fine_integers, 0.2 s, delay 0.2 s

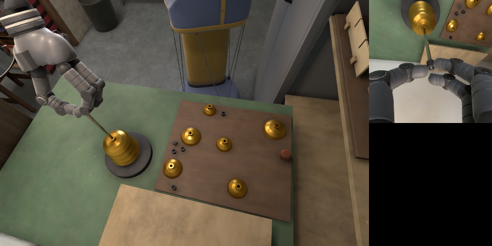R 790 -366 1256, 44 13 -89, 6 98 17, 3, tips 0 -15 159, 15 15 161, -15 7 159. Base. Camera 1039 -103 1624, -47 -7 -88, 5 99 -10
79039,-36617,125635,1305,26802,2083,330,0,-1499,15877,1517,1461,16090,-1517,701,15851,0,0,0

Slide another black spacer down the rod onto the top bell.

79122,-36673,119374,1303,26807,2084,0,0,-1045,15633,1517,678,15694,-1517,689,15857,1,2,-2
